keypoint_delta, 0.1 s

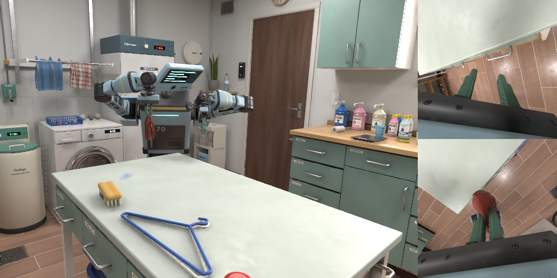R -326 216 1654, -1 100 1, -99 -1 -12, 8. L -19 289 1694, 8 82 -57, -9 58 81, 40. Base. Camera 1300, 1 20 98, 100 -3 0

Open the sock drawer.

R500500500505500501496500500 L500500500 B500526480
